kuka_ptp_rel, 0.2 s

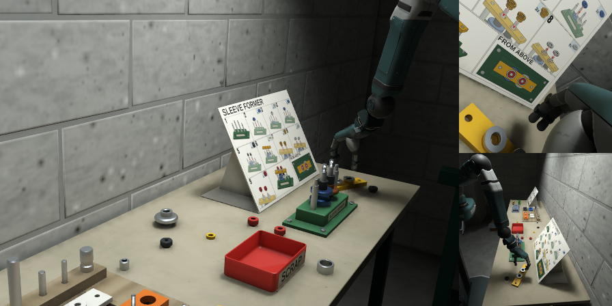R joints 47 56 110 -24 -12, 438 -389 84, -7 -11 -99, 80 -60 1, 58, tips 15 10 124, 24 83 125, 6 83 125. Torso joints 843. Base. Camera 268 1162 555, 32 -90 -29, -93 -35 6

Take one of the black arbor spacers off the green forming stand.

PTP_REL {A1 -1.14, A2 -7.17, A3 4.75, A4 2.75, A5 0.77}
GRIP(56.5)
SET_thumb({thumb_x -0.1, thumb_y 1.6, thumb_z 0.1})
